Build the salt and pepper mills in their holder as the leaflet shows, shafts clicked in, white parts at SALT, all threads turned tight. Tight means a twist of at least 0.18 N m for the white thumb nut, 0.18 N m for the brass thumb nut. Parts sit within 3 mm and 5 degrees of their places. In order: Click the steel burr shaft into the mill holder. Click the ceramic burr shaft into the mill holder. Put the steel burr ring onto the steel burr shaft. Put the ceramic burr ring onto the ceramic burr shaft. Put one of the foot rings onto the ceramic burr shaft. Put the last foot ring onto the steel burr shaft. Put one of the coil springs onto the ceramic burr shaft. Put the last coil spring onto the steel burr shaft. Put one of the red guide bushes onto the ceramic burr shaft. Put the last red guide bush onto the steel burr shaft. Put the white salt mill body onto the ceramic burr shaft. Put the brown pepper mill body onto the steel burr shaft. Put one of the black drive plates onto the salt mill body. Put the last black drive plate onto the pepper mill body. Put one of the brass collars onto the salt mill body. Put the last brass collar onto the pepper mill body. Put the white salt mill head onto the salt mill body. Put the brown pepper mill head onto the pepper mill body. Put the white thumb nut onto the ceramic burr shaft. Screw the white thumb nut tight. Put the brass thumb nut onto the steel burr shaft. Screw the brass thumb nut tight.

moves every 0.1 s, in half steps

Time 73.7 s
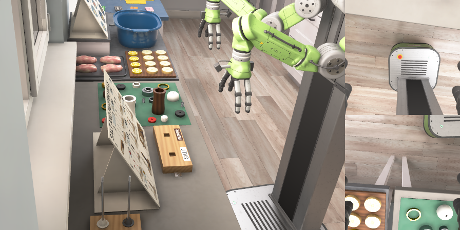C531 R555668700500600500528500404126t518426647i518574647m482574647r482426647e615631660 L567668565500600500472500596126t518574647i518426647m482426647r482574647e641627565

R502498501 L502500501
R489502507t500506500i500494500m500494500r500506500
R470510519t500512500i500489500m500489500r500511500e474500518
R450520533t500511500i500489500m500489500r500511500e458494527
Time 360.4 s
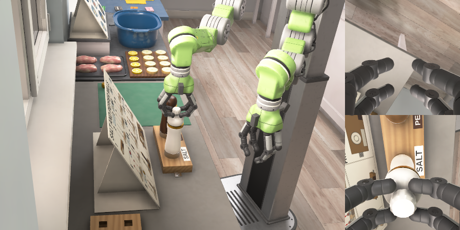C531 R517673541500600501598500521012t519486630i518514630m482514631r482486630e549623610 L572664481501600500560500420021t518518647i518482647m482482646r482518647e600627548

R501498503498382499500
R501498503500382500500
R501498503499384502500
R503498503499382502500
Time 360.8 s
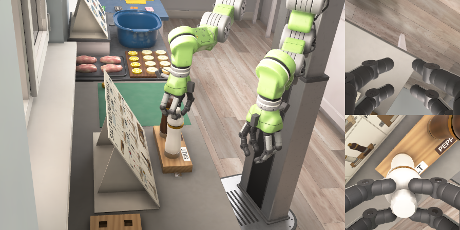C531 R517673540500600500548500588012t519486630i518514630m482514631r482486630e549621610 L572664481501600500560500420021t518518647i518482647m482482646r482518647e600627548

R502498505500382500500
R501498504500382500500
R499498504500384500500
R501498503500382500500
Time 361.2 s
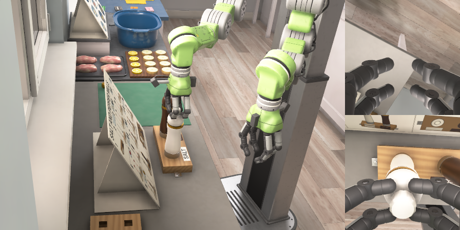C531 R517673541500600500465499593012t519486630i518514630m482514631r482486630e549618611 L572664481501600500560500420021t518518647i518482647m482482646r482518647e600627548

R503498503500382500500
R501498503498384499500
R501498503498384499500
R501498504500382500500
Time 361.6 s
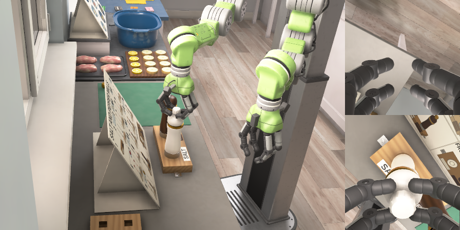C531 R517673541500600500406500534012t519486630i518514630m482514631r482486630e549615611 L572664481500600500560500420021t518518647i518482647m482482646r482518647e600627548

R501498504500390500500
R501498503500430500500
hold
R503498503500496500500
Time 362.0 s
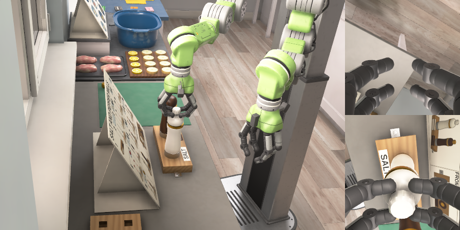C531 R517674541500600500400500493012t519486630i518514630m482514631r482486630e549613611 L572664481501600500560500420021t518518647i518482647m482482646r482518647e600627548

hold
hold
Rt500502500i500498500m500497500r500503500
R501498503500502500500t500505500i500495500m500495500r500505500
Rm500495500
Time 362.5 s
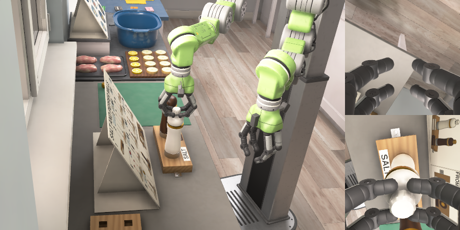C531 R517673541500600500400500494007t519489630i518512630m482511631r482489631e549613611 L572664481501600500560500420021t518518647i518482647m482482646r482518647e600627548

Rt500504500i500495500m500495500r500505500
Rt500503500i500495500m500499500r500505500
R501498504500508500500t500503500i500495500r500505500
R501498504500548500500t500504500i500496500r500505500
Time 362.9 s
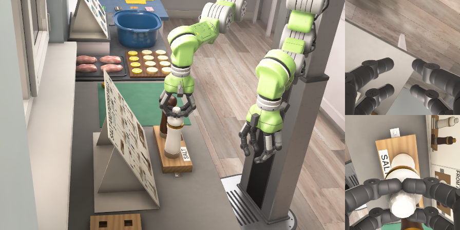C531 R517673541500600500400500500000t519492631i518507631m482510631r482492631e549613611 L572664481500600500560500420021t518518647i518482647m482482646r482518647e600627548

R501500503500590500500t500500499i500498499m500496498r500503498e499504497 Le499502497
R501500503500612500500t500504497i500493496m500490496r500507496
R499498502499616502500t500507495i500489493m500486493r500511493
R499498502499616502500t500508495i500488492m500486492r500512492
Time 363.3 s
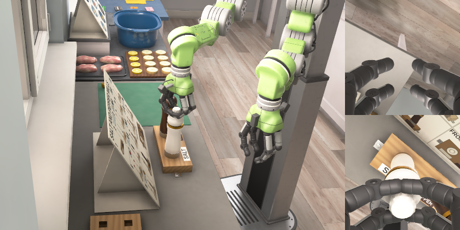C531 R517674541500600500423500564000t519494630i518504629m482507630r482495630e549615611 L572664481500600500561500420021t518518647i518482647m482482646r482518647e600627548

R501498503500618500500
R501496503500618500500
R501498503500618500500t500507496
R501498503499618502500
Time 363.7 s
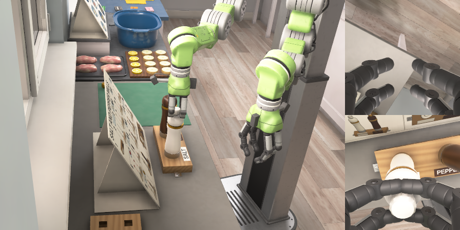C531 R517674541500600500509500600000t519495630i518504630m482506630r482495630e549619611 L572664481501600500560500420021t518518647i518482647m482482646r482518647e600627548

R501496503499618502500
R501498503500618500500i500489493
R501498503500616500500
R501498503500616500500
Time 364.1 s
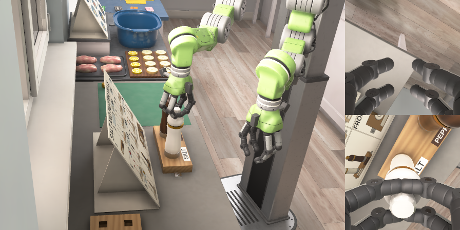C531 R517674541500600500581500559000t519495630i518504630m482506630r482495630e549622611 L572664481501600500560500420021t518518647i518482647m482482646r482518647e600627548

R501498503500618500500r500512493
R501498503500618500500
R501498503500618500500
R501498503500618500500m500487492
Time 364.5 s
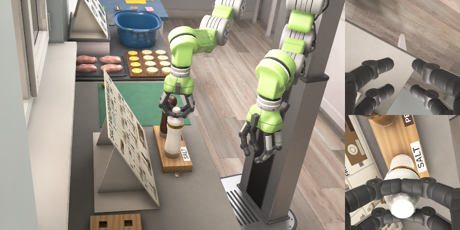C531 R517674541500600500597500477000t519495630i518504630m482506630r482495630e549624610 L572664481500600500560500420021t518518647i518482647m482482646r482518647e600627548

R501498503500618500500
R501498503500618500500
R501498503500618500500
R501498503500616500500
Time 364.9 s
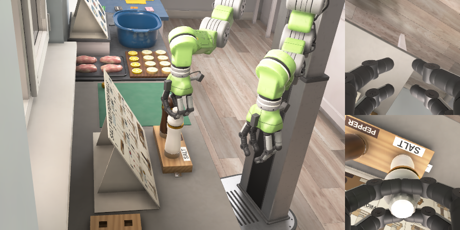C531 R517674541500600500546500411000t519495630i518504630m482506630r482495630e549626610 L572664481500600500560500420021t518518647i518482647m482482646r482518647e600627548

R501498503500618500500
R501498503500618500500
R501498503500618500500
R501498503500616500500
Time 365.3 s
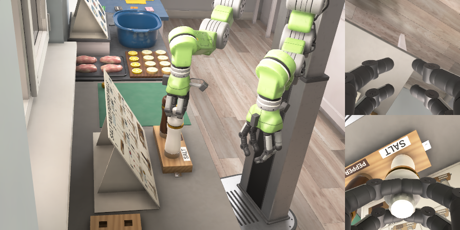C531 R517674541500600500474500404000t519495630i518504630m482506630r482495630e548627610 L572664481500600500560500420021t518518647i518482647m482482646r482518647e600627548

R501498503500618500500
R501498503499618502500t500507495
R501498503499610502500
R501498503500570500500
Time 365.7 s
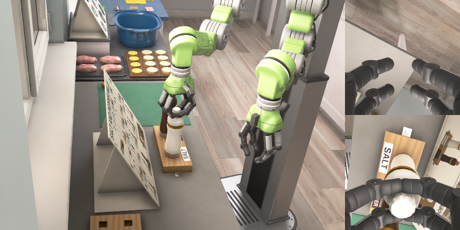C531 R517674541500600500411500455000t519495630i518504630m482506630r482495630e549628610 L572664481501600500560500420021t518518647i518482647m482482646r482518647e600627548

hold
Rt500506496i500490494m500489493r500511493
Rt500505497i500492495m500491495r500509495
Rm500490495
Rt500502498i500496497m500494496r500505496
R501498503500492500500t500496499i500504499m500502498r500497498
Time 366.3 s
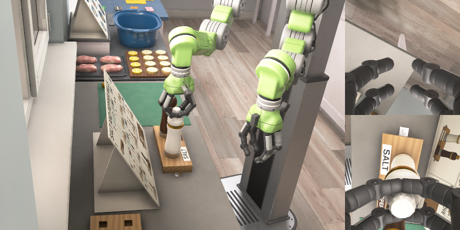C531 R517674541500600500406500466000t519495630i518504630m482506631r482495631e548628610 L572664481501600500560500420021t518518647i518482647m482482646r482518647e600627548

R501498503500452500500t500492501i500510501m500508500r500492500
R501498503498410499500t500492501i500510501m500509500r500491500
R501496503498388499500t500493501i500509501m500509501r500492501
R502498505500384500500t500497500i500504500m500504500
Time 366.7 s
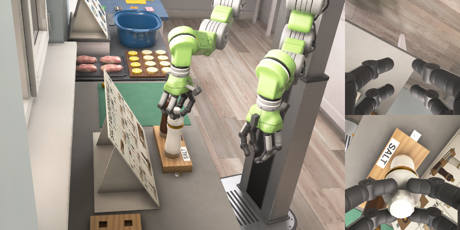C531 R517674541500600500429500429009t519488631i518512630m482512630r482487630e548627610 L572664481501600500560500420021t518518647i518482647m482482646r482518647e600627548

R501498504500384500500m500501500r500499500
R501498503500382500500r500501500
R501500503500382500500i500499500
R503500503500382500500
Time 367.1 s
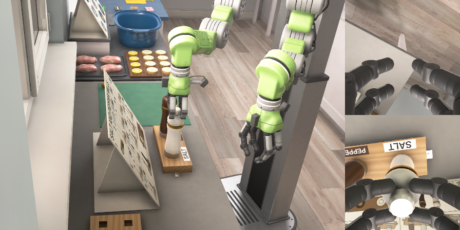C531 R517674541501600500518500402013t519485630i518515630m482515630r482486630e548626610 L572664481501600500560500420021t518518647i518482647m482482646r482518647e600627548

R501498504500384500500t500501500
R501498504500384500500
R501498503500382500500
R503498503500382500500
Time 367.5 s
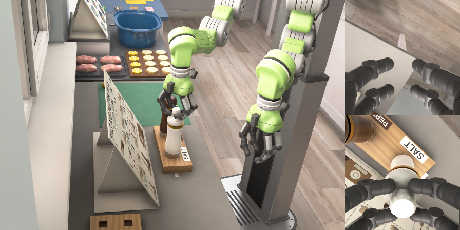C531 R517674541500600500586500449012t519486630i518514630m482515630r482486630e548625610 L572664481501600500560500420021t518518647i518482647m482482646r482518647e600627548

R503498503500382500500
R501498504500384500500
R501496503498384499500
R501498503498382499500
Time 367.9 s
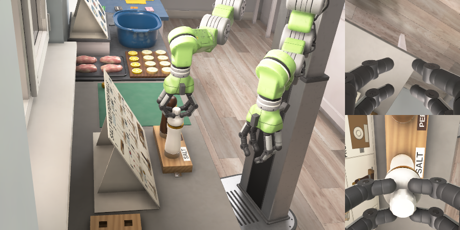C531 R517674541500600500595500532012t519486630i518514630m482515630r482486630e549623610 L572664481501600500560500420021t518518647i518482647m482482646r482518647e600627548

R501498504500382500500
R501498504499382502500
R501498503500384500500
R503498503500382500500
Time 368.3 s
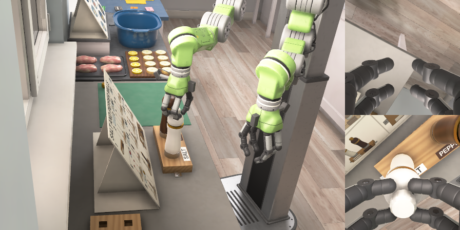C531 R517674541500600501538499593012t519486630i518514630m482515630r482486630e549621611 L572664481501600500560500420021t518518647i518482647m482482646r482518647e600627548

R501498503500384500500
R501498503500384500500
R501498503498384499500
R501498504498382499500
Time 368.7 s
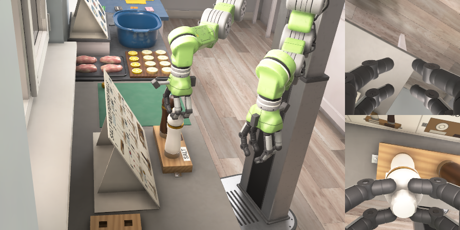C531 R517674540500600501465499594012t519486630i518514630m482515630r482486630e549618611 L572664481501600500560500420021t518518647i518482647m482482646r482518647e600627548

R501498504500382500500
R501498503500382500500
R501498503500384500500
R501498504500390500500
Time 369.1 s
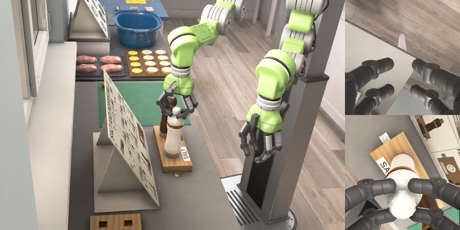C531 R517674541500600500406500534012t519486630i518514630m482515630r482486630e549614611 L572664481501600500560500420021t518518647i518482647m482482646r482518647e600627548

R501498503498430499500
R501498503498474499500
hold
hold
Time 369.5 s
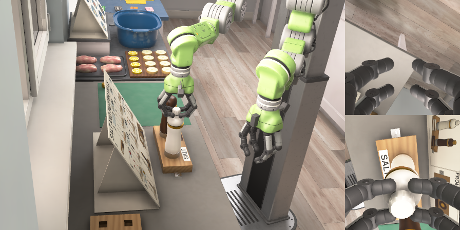C531 R517674541500600500400500493012t519486630i518514630m482515630r482486630e549613612 L572664481501600500560500420021t518518647i518482647m482482646r482518647e600627548

Rt500502500i500498500m500498500r500503500
Rt500504500i500495500m500496500r500505500
Rt500504500
R501498503500502500500t500504500i500495500m500496500r500505500
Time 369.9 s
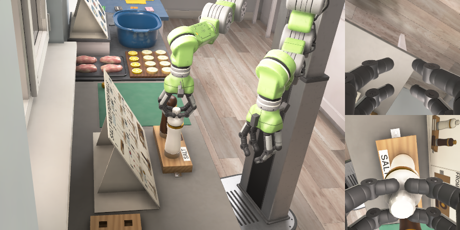C531 R517674541500600500400500493004t519490630i518510630m482511630r482490631e549613612 L572664481500600500560500420021t518518647i518482647m482482646r482518647e600627548

Rt500504500i500495500m500496500r500505500
R501498504500508500500i500495500m500496500r500505500
R501498504500548500500t500504500m500500501r500505499e499498497 Le499502497
R501498503500592500500t500500499i500498499m500498499r500503498
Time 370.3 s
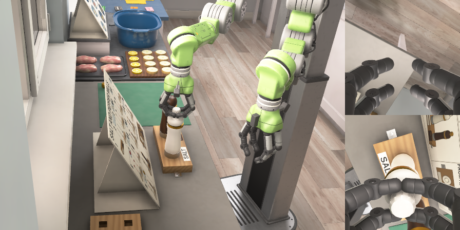C531 R517674541500600500400500508000t519493631i518506631m482509631r482493631e549613612 L572664481500600500561500420021t518518647i518482647m482482646r482518647e600627548

R501498503500616500500t500504497i500493495m500493496r500507495
R501498503499620502500t500507495i500488493m500488493r500511493
R501498503500622500500t500508495i500488492m500487493r500512492
R501496503500622500500
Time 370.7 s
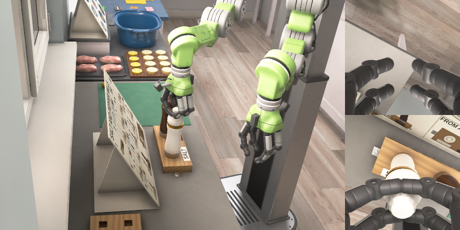C531 R517674541500600500441500581000t519494630i518504630m482507629r482495630e549617611 L572664481501600500560500420021t518518647i518482647m482482646r482518647e600627548

R501496503500622500500t500507496i500489493
R501498503500620500500
R501498503500620500500r500512493
R501498503500622500500
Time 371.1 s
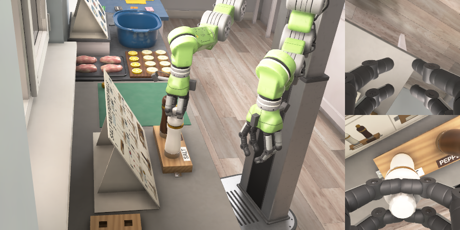C531 R517674541500600500525500597000t519495630i518504630m482507630r482495630e549620611 L572664481500600500560500420021t518518647i518482647m482482646r482518647e600627548

R501498503500622500500
R501498503500622500500m500488493
R501498503500622500500
R501498503500622500500
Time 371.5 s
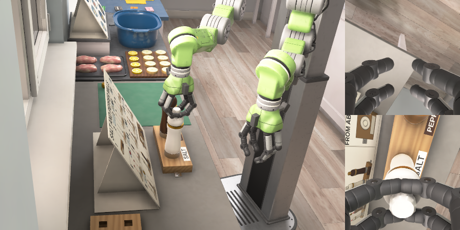C531 R517674541500600500595500531000t519495630i518503630m482507630r482495630e549623611 L572664481501600500560500420021t518518647i518482647m482482646r482518647e600627548

R501498503500620500500
R501498503500620500500
R501498503500622500500t500507495
R501498503500622500500t500505497i500492495m500491495r500508495
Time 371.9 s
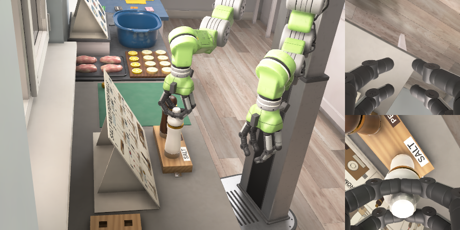C531 R517674541500600500590500456000t519494630i518503630m482507630r482496630e549625610 L572664481500600500560500420021t518518647i518482647m482482646r482518647e600627548

R501498503500622500500t500506496i500491494m500490494r500509494
R501498503500622500500i500492495m500490495
R501498503500622500500i500491494m500489494r500510494
R501498503500622500500i500492495m500490495r500509495
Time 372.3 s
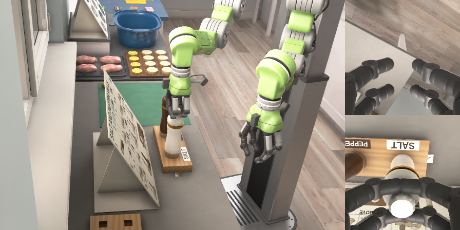C531 R518674541500600500513500401000t519494630i518503630m482508631r482496631e549626610 L572664481500600500560500420021t518518647i518482647m482482646r482518647e600627548

R501498503500622500500r500508494
R501498504498622499500i500491494m500489494r500510493
R501498504498622499500i500492494m500490494r500508494
R502498505500614500500r500508494
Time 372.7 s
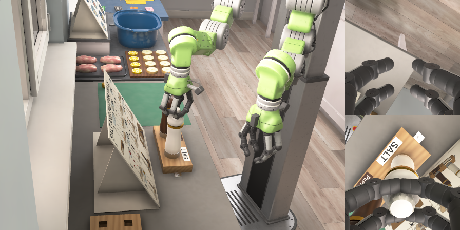C531 R517674541500600500432500427000t519494630i518502630m482508631r482497631e548628610 L572664481501600500560500420021t518518647i518482647m482482646r482518647e600627548

R503498503500574500500t499506497i500493495
R501498503
R501498503500506500500t500507496i500491494m500488493r500509493
Rt500508495i500490493m500488493r500509493
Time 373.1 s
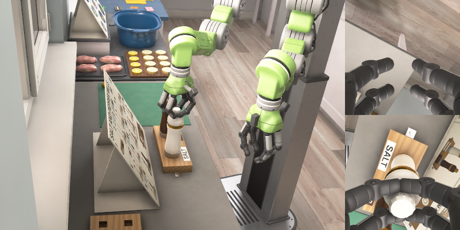C531 R517674541500600500417500444000t519493631i518503630m482508630r482497630e548628610 L572664481501600500560500420021t518518647i518482647m482482646r482518647e600627548

Rt500509494i500489492m500487492r500510492
Ri500489492
Rt500503496i500496495m500494495r500503495
Rt500492499i500510499m500507499r500489499
R501498503500500500500t500484500i500520500m500516500r500480500
R503496503500494500500t500484501i500521501m500516501r500478501
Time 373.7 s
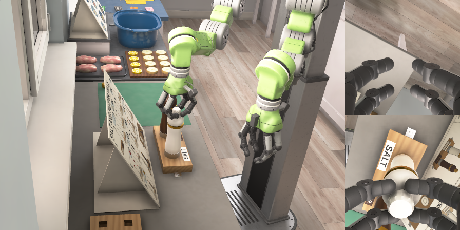C531 R517674541500600500418500443016t518482630i518514630m482516630r482486629e548628610 L572664481501600500560500420021t518518647i518482647m482482646r482518647e600627548

R502496505500462500500t500488501i500516501r500480501
R500496506500428500500t500496501i500507501r500492501
R496494505500408500500t500499500r500499500
R492494504500404500500r500502501
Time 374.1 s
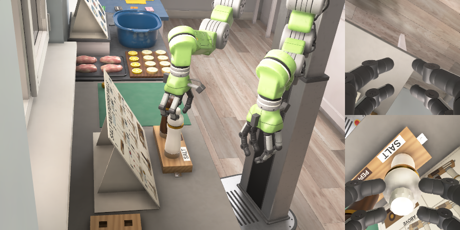C531 R517673541500600500457500410034t519475631i518525631m482524631r482474630e548627610 L572664481500600500561500420021t518518647i518482647m482482646r482518647e600627548

R487494502498404499500
R484496498500408500500i500499500
R486494497500426500500
R491494497500446500500
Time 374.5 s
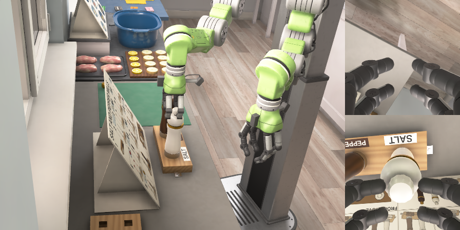C531 R513673540500600500516500401034t519475631i518524631m482524631r482475631e546624609 L572664481501600500560500420021t518518647i518482647m482482646r482518647e600627548

R496498499500470500500
hold
hold
hold
Rt500505500i500495500m500495500r500505500
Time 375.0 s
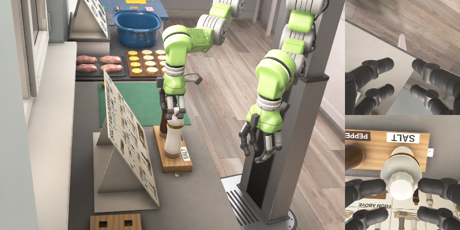C531 R513673540500600501524500403033t519475631i518524631m482524631r482475631e546623608 L572664481500600500560500420021t518518647i518482647m482482646r482518647e600627548

hold
Ri500495500m500495500r500505500
Rt500503500i500495500m500495500r500505500
Rt500497500i500495500m500495500r500505500
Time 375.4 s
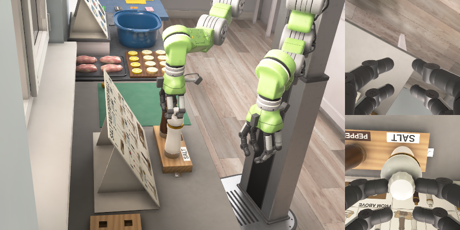C531 R513673540500600501524500403024t519480631i518519631m482518631r482481631e546623608 L572664481501600500560500420021t518518647i518482647m482482646r482518647e600627548

Ri500500499m500495500r500505500
Ri500501499m500495500r500505500
R501498504m500495500r500505500
Rm500495500r500505500
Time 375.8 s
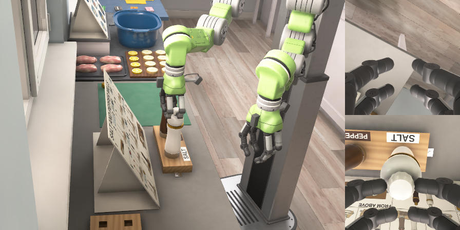C531 R513673539500600501524500403028t519476631i518520631m482512631r482487631e546623608 L572664481501600500560500420021t518518647i518482647m482482646r482518647e600627548

Rm500495500r500505500
Rm500495500r500505500
Rm500495500r500505500
Rm500495500r500505500
